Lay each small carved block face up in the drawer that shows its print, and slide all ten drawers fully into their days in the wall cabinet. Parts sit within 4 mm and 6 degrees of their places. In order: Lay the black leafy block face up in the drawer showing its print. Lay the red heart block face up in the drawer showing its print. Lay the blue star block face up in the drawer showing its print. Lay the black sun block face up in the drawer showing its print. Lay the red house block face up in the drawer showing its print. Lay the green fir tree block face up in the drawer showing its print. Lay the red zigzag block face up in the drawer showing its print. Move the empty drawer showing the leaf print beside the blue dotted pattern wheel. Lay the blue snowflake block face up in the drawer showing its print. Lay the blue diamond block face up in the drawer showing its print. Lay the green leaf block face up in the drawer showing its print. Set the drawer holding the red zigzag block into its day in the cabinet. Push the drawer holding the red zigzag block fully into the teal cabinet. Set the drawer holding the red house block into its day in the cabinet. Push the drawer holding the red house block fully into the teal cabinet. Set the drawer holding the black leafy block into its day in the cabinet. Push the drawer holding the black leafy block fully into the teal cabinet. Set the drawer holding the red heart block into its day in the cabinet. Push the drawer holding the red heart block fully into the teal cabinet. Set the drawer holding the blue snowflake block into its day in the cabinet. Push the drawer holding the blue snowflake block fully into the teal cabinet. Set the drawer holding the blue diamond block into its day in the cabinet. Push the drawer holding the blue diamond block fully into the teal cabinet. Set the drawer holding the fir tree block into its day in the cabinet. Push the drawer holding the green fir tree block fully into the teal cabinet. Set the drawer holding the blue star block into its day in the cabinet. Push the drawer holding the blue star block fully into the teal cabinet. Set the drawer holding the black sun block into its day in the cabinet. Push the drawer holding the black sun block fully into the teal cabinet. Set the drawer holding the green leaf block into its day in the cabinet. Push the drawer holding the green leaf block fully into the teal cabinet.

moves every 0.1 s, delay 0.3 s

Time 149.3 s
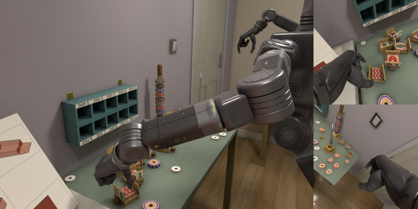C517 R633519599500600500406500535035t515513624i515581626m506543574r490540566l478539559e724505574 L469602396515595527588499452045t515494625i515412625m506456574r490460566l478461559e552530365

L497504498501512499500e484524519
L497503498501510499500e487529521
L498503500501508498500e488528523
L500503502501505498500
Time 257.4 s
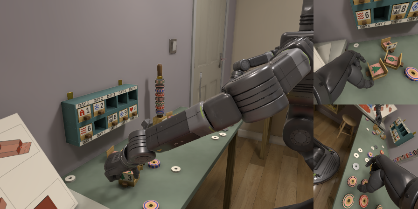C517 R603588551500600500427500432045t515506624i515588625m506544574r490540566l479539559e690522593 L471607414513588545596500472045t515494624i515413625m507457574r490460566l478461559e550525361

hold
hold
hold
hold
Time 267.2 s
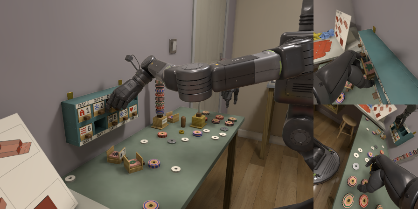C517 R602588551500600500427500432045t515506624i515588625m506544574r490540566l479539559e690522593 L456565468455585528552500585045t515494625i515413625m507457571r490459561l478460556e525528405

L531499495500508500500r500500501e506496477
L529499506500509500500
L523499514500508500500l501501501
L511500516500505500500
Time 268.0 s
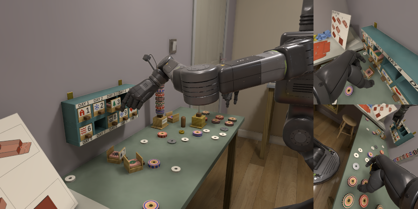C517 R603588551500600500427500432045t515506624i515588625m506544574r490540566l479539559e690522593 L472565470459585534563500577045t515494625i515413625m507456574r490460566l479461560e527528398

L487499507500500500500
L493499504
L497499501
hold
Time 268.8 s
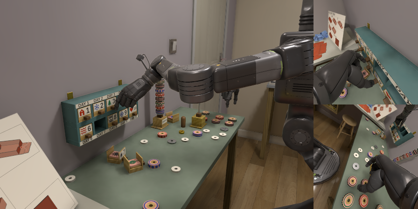C517 R603588551500600500427500432045t515506624i515588625m506544574r490540566l479539559e690522593 L465565474459585533563500578045t515494625i514413625m507456574r490460566l479461560e526528403

hold
L512497498500502500500
L526495499499504499500e502496489
L537492509498509498500e500493495
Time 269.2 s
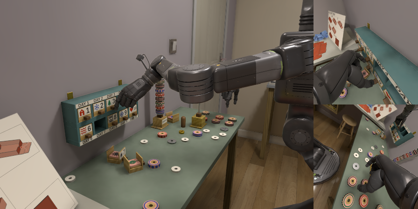C517 R603588551500600500427500432045t515506624i515588625m506544574r490540566l479539559e690522593 L465565474459585533563500578044t515494625i515412625m507456574r490460566l479461560e526528403

L541488523497514497500
L542485534496517496500
L541484538495518496500
L541484538495518496500e494491523
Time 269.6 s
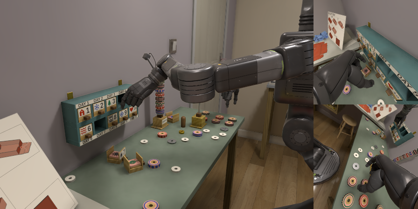C517 R603588551500600500427500432045t515506624i515588625m506544574r490540566l479539559e690522593 L476563477463586535570500572044t515494625i515413625m507456574r490460566l479461560e526526401

L541485538495517496500
L541485538495517497500
L541484537495518497500
L541484537495518497500e498489534
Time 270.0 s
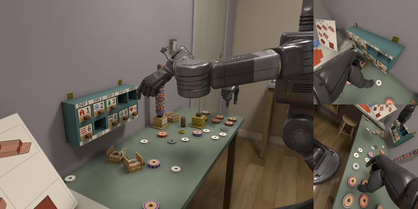C517 R603588551500600500427500432045t515506624i515588625m506544574r490540566l479539559e690522593 L493557491477590537585500553044t515494625i515413625m507456574r490460566l479461560e524523411

L540485538494518498500e499488536
L540486539494518498500e501486539
L540487539494518498500e502478537
L539489539495518499500e505477538
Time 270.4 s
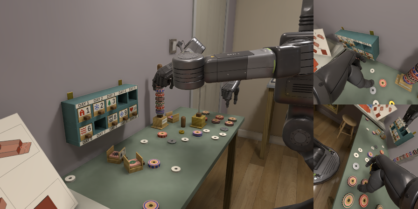C517 R603588551500600500427500432045t515506624i515588625m506544574r490540566l479539559e690522593 L511551507489593534595500530044t515494625i515413625m507456574r490460566l479461560e523520425

L537492540495519500500e507483538
L532497540494519500500e509490537
L528503540494519500500
L523507539494519501500
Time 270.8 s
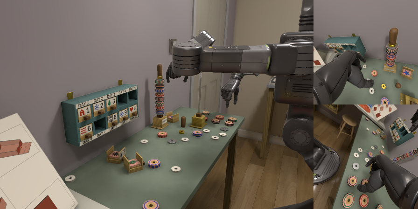C517 R603588552500600500427500432045t515506624i515588625m506544574r490540566l479539559e690522593 L527547523498596527600500505044t515494625i515413625m507456574r490460566l479461560e525512440

L518514538494519501500
L511523538495519501500
L503531538495518502500
L494539535496517502500
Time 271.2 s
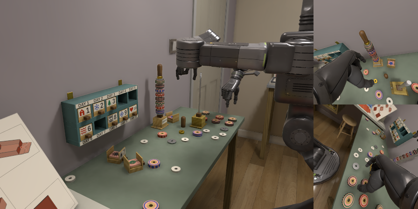C517 R603588552500600500427500432045t515506624i515588625m506544574r490540566l479539559e690522593 L539549539504598518598500478044t515494625i515413625m507456574r490460566l479461560e530511454

L487544530496515502500
L481548525497513502500
L479548523497512503500
L477549521498512503500
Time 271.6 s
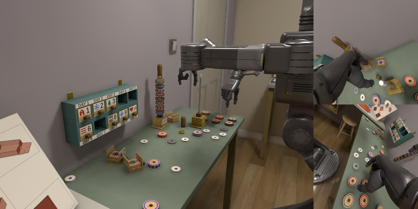C517 R603588552500600500427500432045t515506624i515588625m506544574r490540566l479539559e690522593 L539562554505599509589500455044t515494625i515413625m507456574r490460566l479461560e535518463

L477549521498511502500
L475550520498511502500
L477546519498510503500
L482536514499508503500
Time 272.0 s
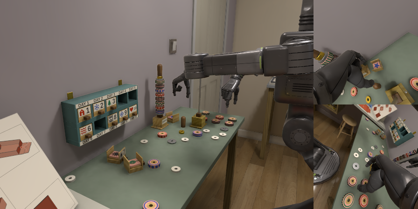C517 R603588552500600500427500432045t515506624i515588625m506544574r490540566l479539559e689522593 L531582564503600503580499440044t515494625i515413625m507456574r490460566l479461560e540528469

L489523509500505502500
L494511503
L497504500
hold
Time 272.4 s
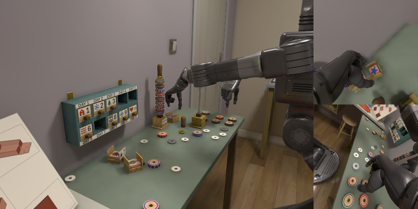C517 R603588552500600500427500432045t515506624i515588625m506544574r490540566l479539559e690522593 L523599571501600500572499430044t515494625i515413625m507456574r490460566l479461560e549536477

hold
hold
hold
hold
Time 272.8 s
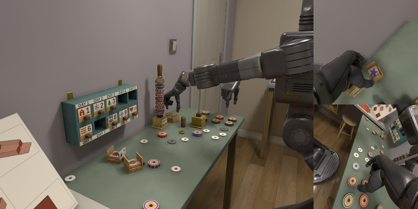C517 R603588552500600500427500432045t515506624i515588625m506544574r490540566l479539559e689522593 L522601572500600500571500430044t515494625i515413625m507456574r490460566l479461560e550536477

L500498498
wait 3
L501505499500501500500
L501512499
L501517499
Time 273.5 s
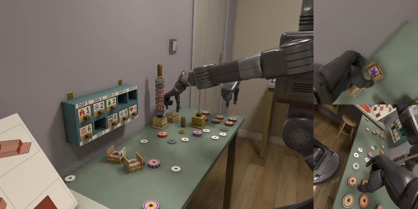C517 R603588552500600500427500432045t515506624i515588625m506544574r490540566l479539559e689522593 L522601572500600500571500430044t515494625i515413625m507456574r490460566l479461560e550536477

L501517499
L501513499
L500508498
L500503498
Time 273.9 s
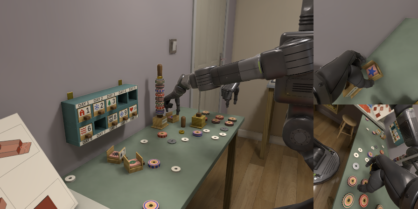C517 R603588552500600500427500432045t515506624i515588625m506544574r490540566l479539559e689522593 L522607572500600500570500429044t515494625i515413625m507456574r490460566l479461560e552539478

hold
hold
Lt500498500i500504500
Lt500493500i500509500
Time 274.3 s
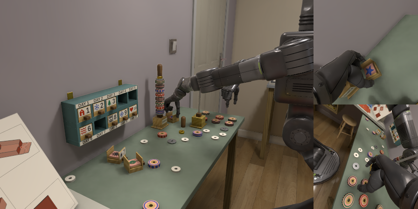C517 R603588552500600500427500432045t515506624i515588625m506544574r490540566l479539559e689522593 L522609572500600500570500429044t515494625i515413625m507456574r490460566l479461560e554541479

Lt500489500i500511500
Lt500490500i500505500
Lt500498500i500504500
Lt500490499i501513499m500500498r500500497l500499498
Lt501481497i502522496m500500497l501500497
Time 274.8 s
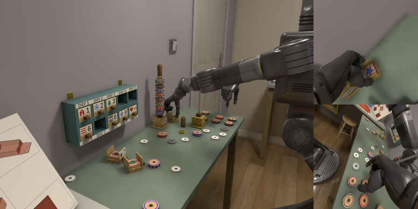C517 R603588552500600500427500432045t515506624i515588625m506544574r490540566l479539559e689522593 L522609572500600500570500429035t515488625i515419625m507456574r490460566l479461560e553541479

Lt501478497i502523496m500500497r500500497l501500497
L501497499t502475496i502524495m500500497r500500497l501499497
L502485498m500500497r500500497l501500497e492490498
L503471497m500500497r500500497l500500498
L508457494500499500500m500500497r500500497l500500498
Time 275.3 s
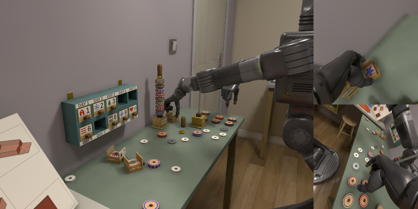C517 R603588552500600500427500432045t515506624i515588625m506544574r490540566l479539559e689522593 L522609572500600500570500429035t515488625i515421625m507456571r490460563l479461557e553541479

L514449491500498500500
L517444488500497500500m500500497r500499497l500499498e479471486
L519444487500496500500e483470489
L520445486500495499500e487471491
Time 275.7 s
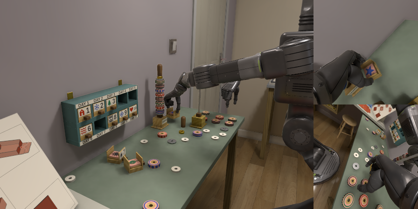C517 R602588552500600500427500432045t515506624i515588625m506544574r490540566l479539559e690522593 L524597571500600500571500430034t515488625i515421625m507456567r490460559l479460554e545533474

L519447484500494499500m500499498r500499499l500499499e490473492
L514452475500491499500e488475487
L508462467500486500500e488479484
L500478460499482500500t501476496r499499499l500499499
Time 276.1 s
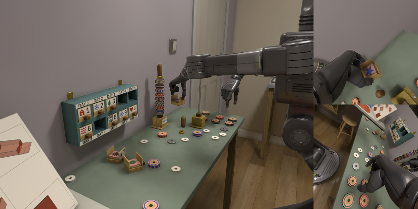C517 R603588552500600500427500432045t515506624i515588625m506544574r490540566l479539559e690522593 L532576566500600501575501434034t515488625i515421625m507456564r490459557l478459552e539521469

L493492458499481499500
L487505457499481499500
L484513458500480499500
L482520458500480500500e490510478
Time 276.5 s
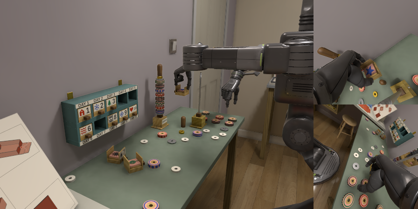C517 R603588552500600500427500432045t515506624i515588625m506544574r490540566l479539559e689522593 L534563553499600500587501450035t515488625i515421625m507455563r490458556l478458551e534516462

L481524459500480500500e491511478
L480526460499480500500e493513479
L479528459499480499500e494515478
L478529459500480500500
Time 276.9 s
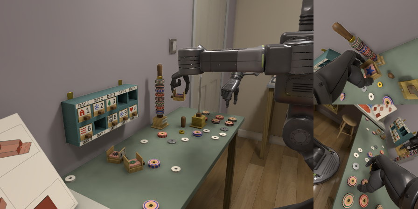C517 R603588552500600500427500432045t515506624i515588625m506544574r490540566l479539559e690522593 L527569536500600501597501475035t515488625i515421625m507455563r490458556l478458551e529520452

L477530459500480500500
L478530460500481500500
L478530460499481500500
L478530460499480500500e499514479
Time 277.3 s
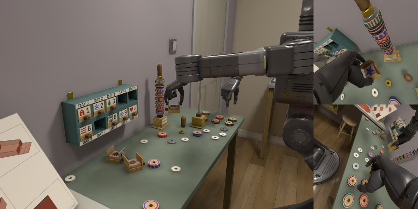C517 R603588552500600500427500432045t515506624i515588625m506544574r490540566l479539559e690522593 L518581520500600501600500504035t515488625i515421625m507455563r490458556l478458551e527527442

L478531460500480500500e500513480
L479534462500482500500e501515481
L482537466500484500500e503518485
L489533478500490500500e504516493
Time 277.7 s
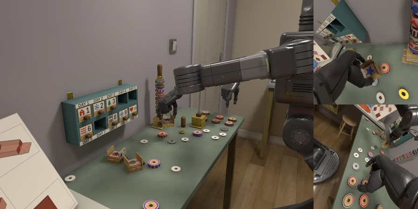C517 R603588552500600500427500432045t515506624i515588625m506544574r490540566l479539559e690522593 L509594505500600500595500530035t515488625i515421625m507455563r490458556l478458551e526533434

L495523491e503511499
L499511499
L501503500
hold
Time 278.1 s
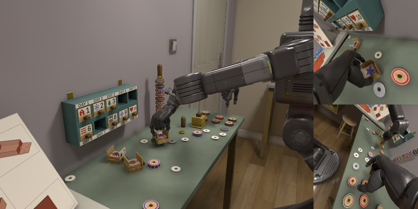C517 R602588551500600500427500432045t515506624i515588625m506544574r490540566l479539559e690522593 L502608494500600500588500547035t515488625i515421625m507455563r490458556l478458551e527539430

hold
hold
Lt500488499i501512499
Lt500501500i500501500
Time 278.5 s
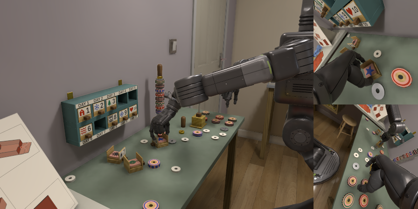C517 R603588552500600500427500432045t515506624i515588625m506544574r490540566l479539559e690522593 L502609494500600500588500547036t515489625i515420625m507455563r490458556l478458551e527540430

Li500499500
Lt500501500i500499500
Lt500501500i500498500
Lt500502500i500498500
Lt500505500i500493500m500501504r500500503l501502503
Lt500504500i500495500m500502507r500501504l500501503
Lt500502500m500502507r500502507l500501503
Lm500500506l501503504
L500493499t500499500m500499504r500500504l501502504
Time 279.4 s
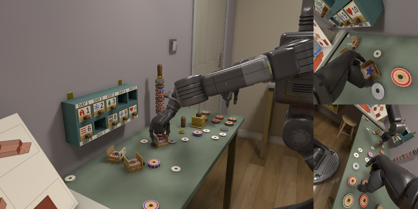C517 R603588552500600500427500432045t515506624i515588625m506544574r490540566l479539559e690522593 L502609494500600500588500547044t515494625i514413625m507457567r490458558l478459553e527540430

L500482499501502501500m500499503r500500502
L500478499502507501500r500500502
L500484497504514502500r500500502l501500502
L499493497505518502500
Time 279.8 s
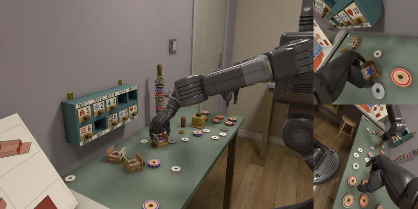C517 R603588552500600500427500432045t515506624i515588625m506544574r490540566l479539559e690522593 L502607494500600500589500546044t515494625i514413625m507457573r490460564l478461557e527539429

L499498497506519502500
L499499498506519501500l500500501e499493474
L500500497506520501500
L499500497506520501500
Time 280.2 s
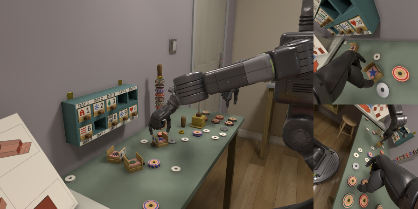C517 R603588551500600500427500432045t515506624i515588625m506544574r490540566l479539559e690522593 L502603494498600507597500526044t515494625i514413625m507456574r490460566l479461559e526536420

L499500497506519500500
L499500498507519500500
L499500498507519500500
L499500497506519499500e504493477
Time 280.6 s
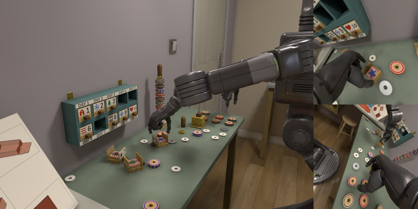C517 R603588551500600500427500432045t515506624i515588625m506544574r490540566l479539559e690522593 L502603493500599515600500499044t515494625i514413625m507456574r490460566l479461560e526534409

L498499498506519499500
L497499498506519498500
L498501498506520497500
L497501498506520497500
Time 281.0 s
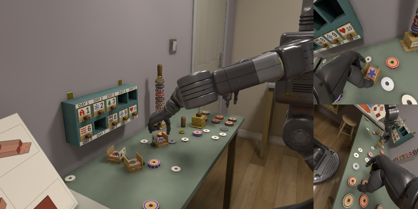C517 R603588551500600500427500432045t515506624i515588625m506544574r490540566l479539559e690522593 L501603493506597523596500472044t515494625i514413625m507456574r490460566l479461560e527532400

L497501498506519497500
L496500498505518497500
L496500498504517497500
L495500498504516497500
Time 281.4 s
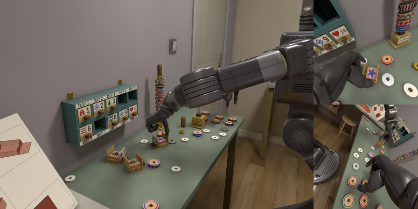C517 R603588551500600500427500432045t515506624i515588625m506544574r490540566l479539559e690522593 L501604493517595527585500447044t515494625i514413625m507456574r490460566l479461560e528529395

L494501497504514497500e498495504
L494502497503513498500e501510501
L494503497503513498500e505523497
L491504496503516496500
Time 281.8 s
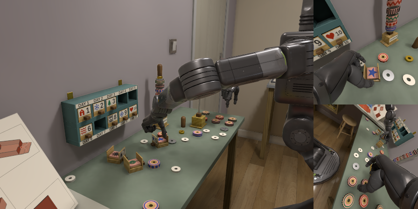C517 R603588551500600500427500432045t515506624i515588625m506544574r490540566l479539559e690522593 L499604492527592527571500430044t515494625i514413625m507456574r490460566l479461560e527524397

L489505494503518495500
L491504495503515496500
L494502497503510498500
hold
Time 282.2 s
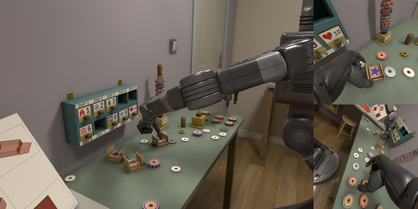C517 R603588551500600500427500432045t515506624i515588625m506544574r490540566l479539559e690522593 L495606490537590524555499417044t515494625i514413625m507456574r490460566l479461560e529534398

hold
hold
hold
hold
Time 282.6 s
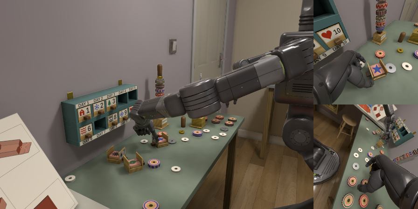C517 R602588551500600500427500432045t515506624i515588625m506544574r490540566l479539559e690522593 L494606490541588523548500412044t515494625i514413625m507456574r490460566l479461560e529538400

hold
L500500500
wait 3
L504506502500501500500
L507514504
L509521505
L508521505
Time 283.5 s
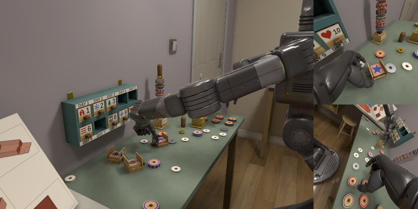C517 R603588551500600500427500432045t515506624i515588625m506544574r490540566l479539559e690522593 L494607490541588522547500412044t515494625i514413625m507456574r490460566l479461560e529538401

L507517503
L505511502
hold
hold
